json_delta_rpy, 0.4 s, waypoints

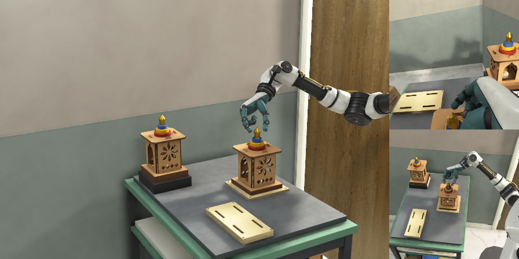R 522 -401 231, -6 71 -70, 100 8 0, 22, tips 15 21 124, 15 72 125, 6 43 74, -10 41 65, -21 38 59. Base. Camera 900 1167 748, -10 -95 -31, -99 12 -2

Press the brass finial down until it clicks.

{"arm": {"position": {"x": -3.8, "y": 10.7, "z": 8.1}, "rotation": {"roll": -11.0, "pitch": -0.9, "yaw": 0.5}, "thumb": {"thumb_x": 0.1, "thumb_y": -0.1, "thumb_z": 0.0}, "index": {"index_x": -0.1, "index_y": -0.3, "index_z": 0.0}, "middle": {"middle_x": 0.0, "middle_y": 0.2, "middle_z": 0.6}, "ring": {"ring_x": 0.0, "ring_y": -0.8, "ring_z": 0.7}, "little": {"little_x": 0.3, "little_y": 0.0, "little_z": 0.1}}}
